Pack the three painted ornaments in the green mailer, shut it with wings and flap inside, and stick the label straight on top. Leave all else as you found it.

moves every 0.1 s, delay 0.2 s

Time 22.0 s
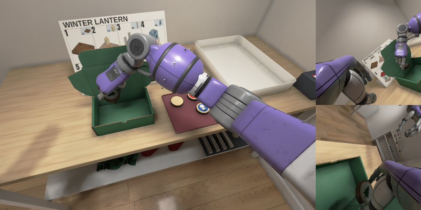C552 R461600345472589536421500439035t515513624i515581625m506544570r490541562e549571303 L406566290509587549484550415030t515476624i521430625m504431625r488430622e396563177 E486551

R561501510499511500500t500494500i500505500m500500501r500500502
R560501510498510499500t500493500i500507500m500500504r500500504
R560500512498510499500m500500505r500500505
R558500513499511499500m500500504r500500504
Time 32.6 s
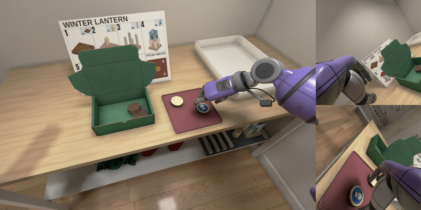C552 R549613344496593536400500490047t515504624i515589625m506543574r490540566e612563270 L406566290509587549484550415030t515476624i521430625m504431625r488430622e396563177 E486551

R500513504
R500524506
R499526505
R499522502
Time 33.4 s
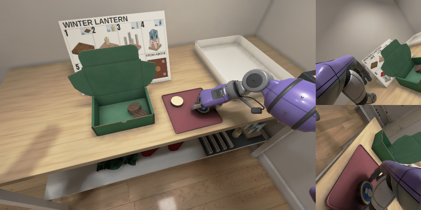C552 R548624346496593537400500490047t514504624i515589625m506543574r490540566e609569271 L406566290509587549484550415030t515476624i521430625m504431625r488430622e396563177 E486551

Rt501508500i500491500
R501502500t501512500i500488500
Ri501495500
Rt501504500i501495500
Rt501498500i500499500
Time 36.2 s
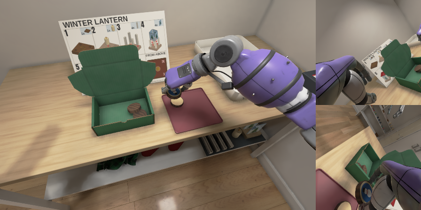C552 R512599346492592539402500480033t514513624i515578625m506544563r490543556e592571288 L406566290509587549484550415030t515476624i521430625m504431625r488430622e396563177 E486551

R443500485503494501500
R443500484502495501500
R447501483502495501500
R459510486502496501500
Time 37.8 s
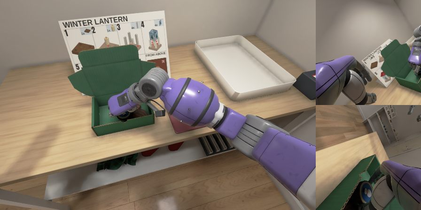C552 R468619335485589542406500466033t514513624i515578625m506544563r490543556e561584291 L406566290509587549484550415030t515476624i521430625m504431625r488430622e396563177 E486551

R500504500t501500500i500501500
Rt501499500i500501500
Rt500498500i500502500
Rt500498500i500502500
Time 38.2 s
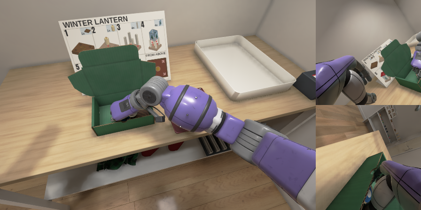C552 R468624335484589542406500466035t514512624i514579625m506544563r490543556e561586290 L406566290509587549484550415030t515476624i521430625m504431625r488430622e396563177 E486551

Rt501495500i501507500m500500502r500499502
Rt501494500i501510500m500499506r500499505
Ri501510500m500498507r500499505
Rt501495500m500499507r500499505
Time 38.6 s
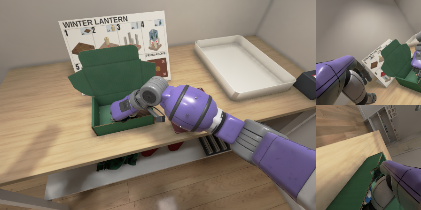C552 R468624335484589542406500466038t514510624i514581625m506544563r490543556e561586290 L406566290509587549484550415030t515476624i521430625m504431625r488430622e396563177 E486551

Ri501503500m500500505r500499505
Rt502496500r500499504
Rt501499500i500499500m500501502r500499503
Rt501504500i500495500
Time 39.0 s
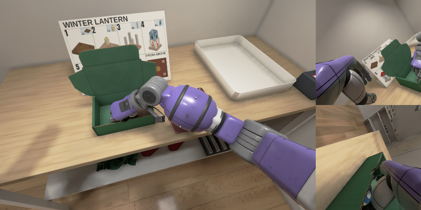C552 R468624335485589542406500466046t514506624i515591625m506543572r490541563e561586290 L406566290509587549484550415030t515476624i521430625m504431625r488430622e396563177 E486551

Rt501510500i500489501m500500498r500500498
R500500501t501517499i501483500m500500497r500500497
R500494500i501485499m500500497
R500485500t501510499m500500497r500500497 L500499504501500499500
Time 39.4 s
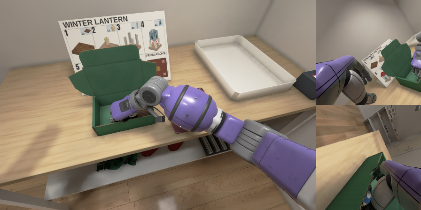C552 R468624335485589543406500466042t515509624i515587625m506544573r490540565e561586290 L406566290509587549484550415030t515476624i521430625m504431625r488430622e396563177 E486551

R500470501t500505500i500495500m500500497r500500497 L500490520508499497500
R500459501t500499500i500501500m500500497 L501481538515499495500
R504458501500501501500m500500499r500501500 L503478547517499493500
R509464501499501502500t500503500i500498500m500500502r500500502 L505479547517498493500
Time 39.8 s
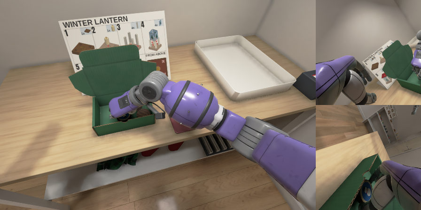C552 R468617335485589543406500466032t515515624i515580625m506544569r490541561e561584291 L406564293511584553485554417030t515476624i521430625m504431625r488430622e395563179 E486551

R518474502498501503500t501513499i501488499 L510480546514498493500e488502539
R527483503497502504500t501524495i502477496m500501500r500500499 L514481546510498494500e493510547
R534493505496503505500t502531492i503469493m500500497r500500497 L518482544504498496500e497514553
R536498505497503506500 L522484541499498497500e504518558
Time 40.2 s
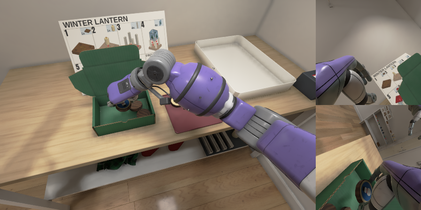C552 R472601335483589542406497467032t515515625i515581626m506544570r490541562e565580295 L409555314517568571493573432030t515476624i521430625m504431625r488430622e388561193 E486551

R538502505497503506500t502532492i503467492m500500497r500501497 L529486541495497498500
R537503505497503506500m500500497 L536487542491496498500
R527510504497503505500m500500497 L543489541489493498500
R514516502m500501498r499501498 L549491540487490498500
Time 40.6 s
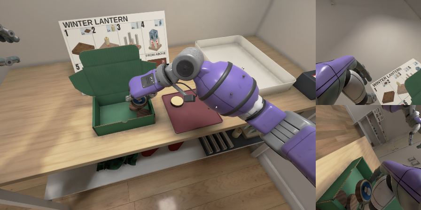C552 R488600337477589539405488472030t515517624i515580625m506544566r490541559e580579289 L418548333518568571499572431030t515476624i521430625m504431625r488430622e389568219 E486551

R505513501 L548499533485488498500
R501506500 L545509525484487499500
L541522516482488500500
L536532509480490500500
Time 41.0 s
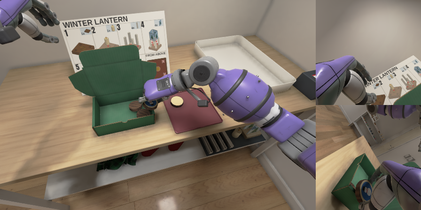C552 R495605338474589537405483475031t515517625i514580625m506545563r490543556e586580284 L437546349512580558511557419030t515476624i521430625m504431625r488430622e402570252 E486551

L523525504485493501500
L509509501
L501500499499500500500
hold
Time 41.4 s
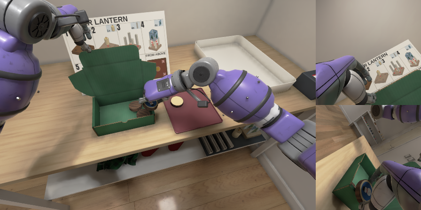C552 R495605338474589537405483475031t515517625i514580625m506545563r489543556e586580284 L451557353505593537524535409030t515476624i521430625m504431625r488430622e416568267 E486551

hold
hold
hold
L500501501
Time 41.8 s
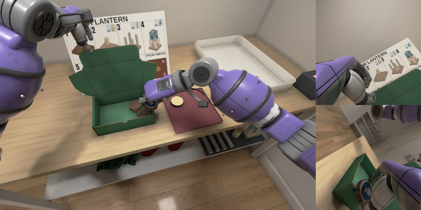C552 R495605338474589537405483475031t515517625i514580625m506545563r489543556e586580284 L451557353505593536524534409030t515476624i521430625m504431625r488430622e416568268 E486551

hold
Rt501532491m500500499r500501500
hold
hold
E505499
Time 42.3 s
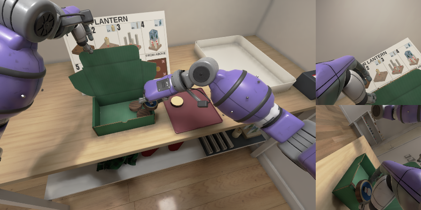C552 R495605338474589537405483475031t514517624i514580625m506545563r489543556e586580284 L451558353505593536524534409030t515476624i521430625m504431625r488430622e417568268 E486551

E524496
E549492
E565489
E560490
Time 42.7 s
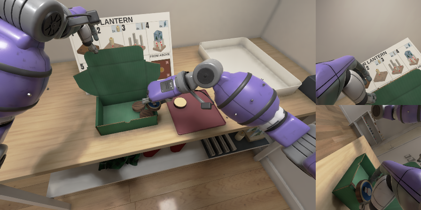C551 R501605338476589538404483480030t514517624i514580625m506545563r489544556e589580280 L458558355506593536519534408030t515476624i521430625m504431625r488430622e419568272 E489550

hold
hold
hold
hold
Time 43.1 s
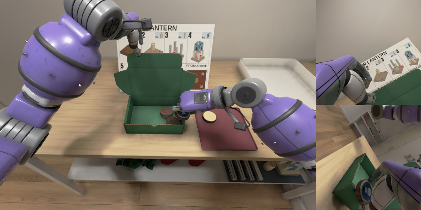C549 R525606335486589543401483502030t514517624i514580625m506545563r489544556e598581258 L487559362515593534498534406030t515476624i521430625m504431625r488430622e430569290 E502548

hold
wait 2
R483497505499495498500
R467495511499489495500
R461496515499488493500
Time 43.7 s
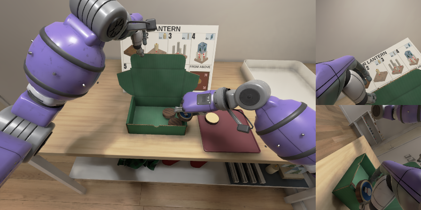C549 R526606335486589543401483503030t514517624i514580625m506545562r489544556e598581257 L489559362515593533497534406030t515476624i521430625m504431625r488430622e431569290 E503548

R461498515499488494500
R463500516499489494500
R463502517499490494500
R465506517499490495500
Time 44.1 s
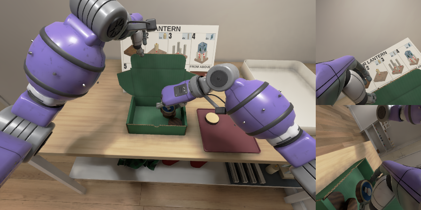C549 R509605341487591538402492484030t514517624i514580625m506545562r489544556e585579272 L489559362515593533497534406030t515476624i521430625m504431625r488430622e431569290 E503548

R470511515499491496500
R479518510500494497500
R487524506500497498500
R494529503
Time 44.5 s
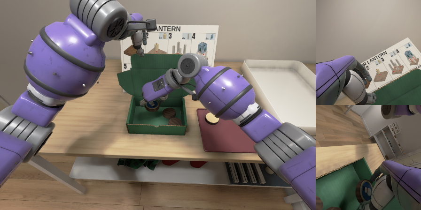C549 R495609348488593535404499471030t514517624i514580625m506545562r489544556e568574284 L489559362515593533497534406030t515476624i521430625m504431625r488430622e431569290 E503548

R498532501
R500527500
R500518500t502524494i504475495
R500509500t500508499i501491499
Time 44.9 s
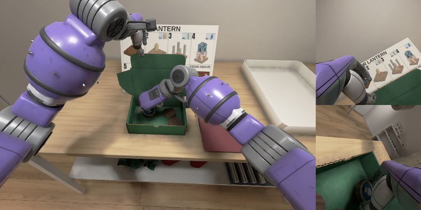C549 R493621349489593534405500469030t514517624i514580625m506545562r489544556e562577284 L489559362515593533497534406030t515476624i521430625m504431625r488430622e431569290 E503548

Rt500499500i499500500
Rt500499500i499501500
Rt500499500i500502500
R500501500t500499500i500502500
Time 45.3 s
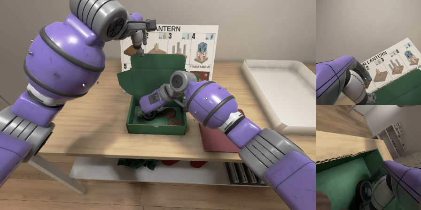C549 R493625349489593535405500469033t514515624i514581625m506545562r489544556e561578283 L489559362515593533497534406030t515476624i521430625m504431625r488430622e431569290 E503548

Rt500494500i500505500m500499502r500499502
R500500500t501488500i501510500m500499506r500499505
Rt502482499i501513500m500498507r500499505
Rt502484499i501508500m500499507r500499505
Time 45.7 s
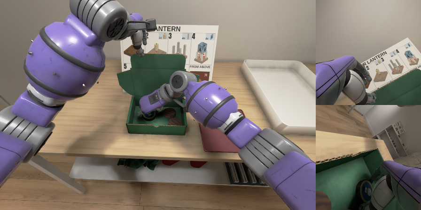C549 R493625349489593535405500469039t513511624i514586625m506544564r489543557e561578283 L489559362515593533497534406030t515476624i521430625m504431625r488430622e431569290 E503548

Rt501494500i501502500m500500506r501499504
Rt500502500r501498504
Ri500499500r500499503
Rt500503500
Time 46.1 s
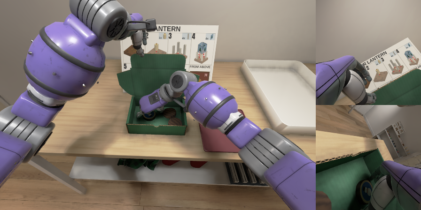C549 R493625349489593535405500469059t515495624i515595625m506543573r490541563e561578283 L489559362515593533497534406030t515476624i521430625m504431625r488430622e431569290 E503548

Rr500500501
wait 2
R500493500
R500485500t500498500i500502500
R500476500
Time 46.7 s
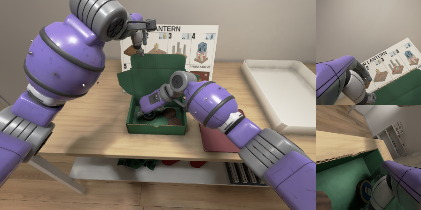C549 R493625349489593535405500469055t515499624i515594625m506543574r490540566e561578283 L489559362515593533497534406030t515476624i521430625m504431625r488430622e431569290 E503548

R500471500e508489507
R500469500
R500471500
R499482500
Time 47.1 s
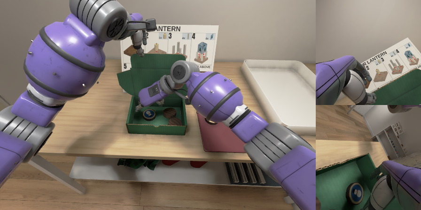C549 R493614349489593535405500469058t515497624i515596625m506543574r490540566e563575284 L489558362515593533497534406030t515476624i521430625m504431625r488430622e431569290 E503548

R500493500
hold
hold
R519498494500505497500t500498500i500502500
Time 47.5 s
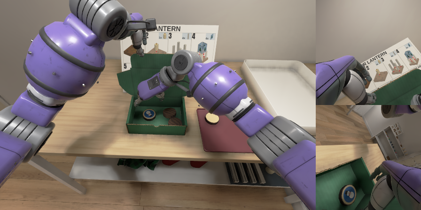C549 R493607349489593535405500469058t515497624i515596625m506543574r490540566e565572286 L489558362515593533497534406030t515476624i521430625m504431625r488430622e431569290 E503548

R539496487500510495500t500493500i500507499
R548495483501512494500t500492499i500508498
R546496484501511494500i500505499
R546496484500512494500
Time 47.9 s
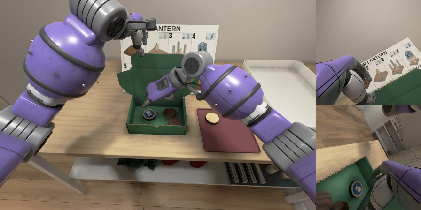C549 R504606346497593536402505479066t515492624i515602625m506543574r490540566e572573283 L489558362515593533497534406030t515476624i521430625m504431625r488430622e431569290 E503548

R545496485499512494500
R542499486500511495500
R535505488500509496500
R523516492500506497500
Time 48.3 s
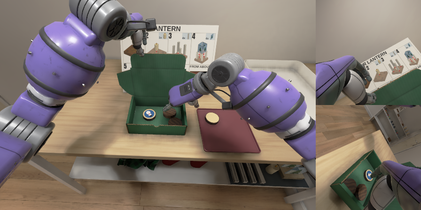C549 R524604339511593536401514496070t515489623i515605624m506543574r490540566e589573274 L489558362515593533497534406030t515476624i521430625m504431625r488430622e431569290 E503548

R509525497500502498500
R502529499
R500526500
R500521500
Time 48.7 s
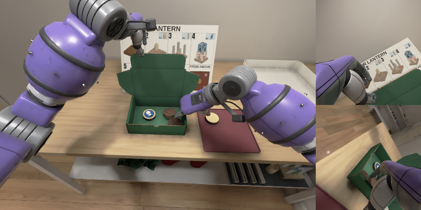C549 R533612336517592535402517503071t515489623i515605624m506543574r490540566e596575267 L489558362515593533497534406030t515476624i521430625m504431625r488430622e431569290 E503548

R500515500
R501512500m500501502
hold
Rm499501504
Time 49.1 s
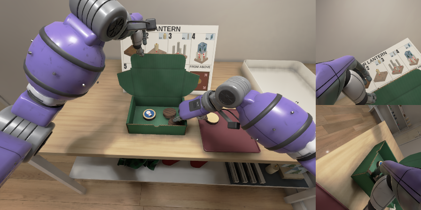C549 R532618337516592537401516503070t515489623i515605624m507543571r490540566e595577266 L489558362515593534497534406030t515476624i521430625m504431625r488430622e431569291 E503548

hold
R502509499498500497500m499501505
R499501499498500493500
R496492499498500488500m500501505
R493490500499500484500m500502505
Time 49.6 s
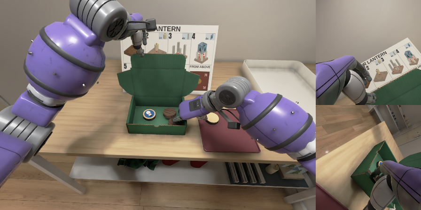C549 R532618337516592537401516503070t515489623i515605624m506542571r490540566e595577266 L489558362515593534497534406030t515476624i521430625m504431625r488430622e431569291 E503548

R492491501499500483500m500501501
R492494501499501483500m500500498
R494497501500501485500
R496500500500500490500
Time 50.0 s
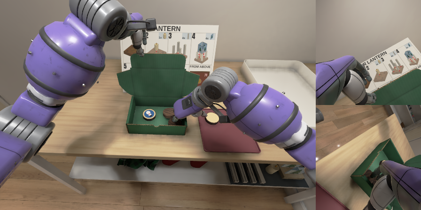C549 R530614336534587535407536503071t515489623i515605624m506544577r490540566e589575273 L489558362515593533497534406030t515476624i521430625m504431625r488430622e431569291 E503548

R498503500500500495500
R499505500
R500506500
L500500500
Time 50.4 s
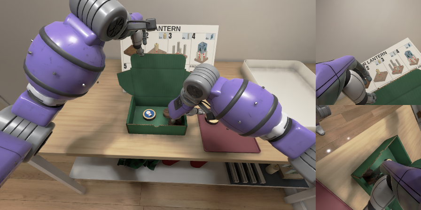C549 R529614336548581534413550503071t515489623i515605624m506544575r490540566e583573278 L489558362515593533497534406030t515476624i521430625m504431625r488430622e431569290 E503548

R501503500
Ri501501500
hold
hold
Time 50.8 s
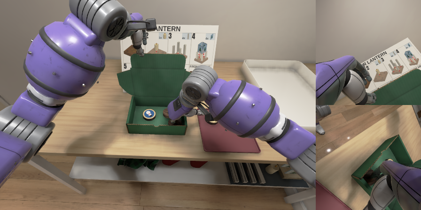C549 R529615336548581534413550503070t515489623i514604624m506544575r490540566e583574278 L489558362515593533497534406030t515476624i521430625m504431625r488430622e431569291 E503548

R498502500i502502499
R495502500
R491501500
R488501500i501506498
R486501500i501508497
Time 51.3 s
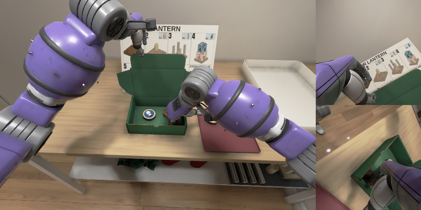C549 R528615336548581534413550504068t515489623i515600625m506544575r490540566e582574278 L489558362515593533497534406030t515476624i521430625m504431625r488430622e431569291 E503548

R486501500i501509497
R485501499i501509497
R486501500i500505498
R486500500i499500500
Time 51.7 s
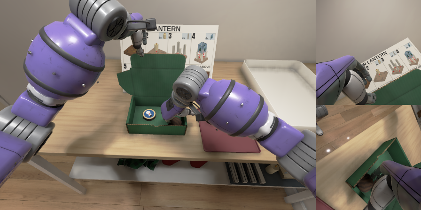C549 R522615336548581534413550504070t515489623i516603625m506544575r490540566e578575280 L489558362515593533497534406030t515476624i521430625m504431625r488430622e431569291 E503548

R487500500i499498501
R491500500
hold
hold
